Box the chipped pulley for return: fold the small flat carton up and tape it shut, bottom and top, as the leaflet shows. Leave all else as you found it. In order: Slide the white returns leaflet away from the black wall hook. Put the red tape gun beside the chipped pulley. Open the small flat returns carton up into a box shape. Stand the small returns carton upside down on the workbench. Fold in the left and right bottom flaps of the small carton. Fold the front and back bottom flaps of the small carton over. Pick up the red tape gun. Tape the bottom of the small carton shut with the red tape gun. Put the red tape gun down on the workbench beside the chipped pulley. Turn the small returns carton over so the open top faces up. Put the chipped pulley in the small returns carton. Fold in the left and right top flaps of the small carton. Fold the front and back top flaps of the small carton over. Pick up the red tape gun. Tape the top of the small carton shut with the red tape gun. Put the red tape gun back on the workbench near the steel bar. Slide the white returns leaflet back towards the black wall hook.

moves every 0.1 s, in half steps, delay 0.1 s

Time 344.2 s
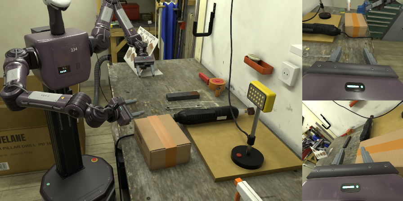C529 R492642492568521571554551433050e373623477 L497646583519545413402500479066e437558675

B499500547
B500500553
B499500559
B499499565
B499499569
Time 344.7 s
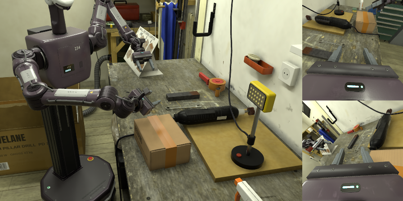C529 R510642519552521583567551445050e398623480 L497646609536545418408500460066e419558687

B499500573
B499500576
B499500579
B499500581
B499500582
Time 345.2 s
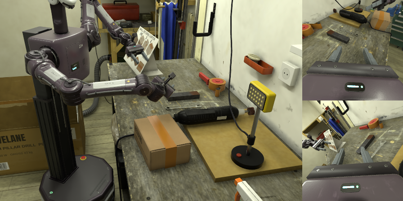C529 R525642557529521593578551464050e424623489 L489646640556545430422500438066e397558695

B499499582
B499499581
B499500580
B499500579
B499500576
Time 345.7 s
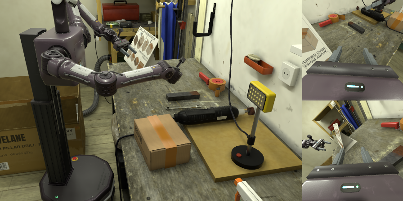C529 R529641606499521598586551490050e454623510 L469646674575545451445500417066e365558698

B499500572
B499500567
B499500562
B499500557
B500500552
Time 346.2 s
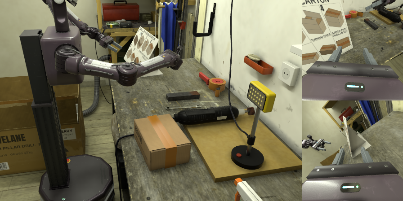C529 R520641652471521593585551515050e476623540 L442646700586545474471500404066e333558692

B500499545
B500499538
B499500530
B499500523
R497498497 B500500515
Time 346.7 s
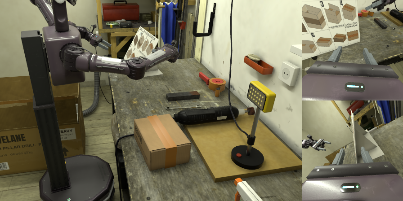C529 R511642672458521588582551527050e482623553 L427646708588545487485500401066e322558686

B500500507
hold
hold
hold
hold
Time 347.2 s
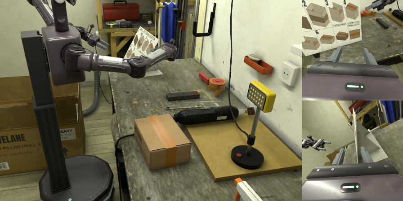C529 R508642676455521587581551529050e483623556 L424646710589545489488500401066e320558685

R489516505
R481538513
R470564527500502500500
R463576539
R456566553500502500500
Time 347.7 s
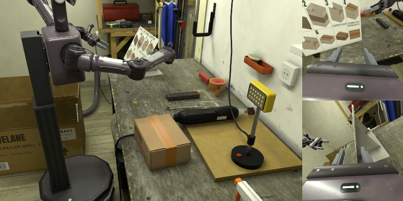C529 R505650679456521587581551529050e483628558 L424646710589545489488500401066e320558685

R457546565
R465526557
R477512539
R488504518
hold
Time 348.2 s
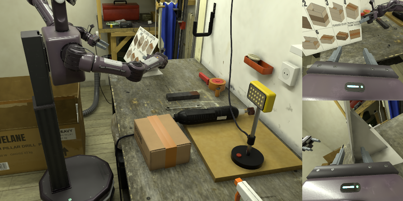C529 R495662695456521588581551528050e479634569 L424646710589545489488500401066e320558685

hold
R499496496500500500460
R498498499500500500460
R498498499500500500460
hold
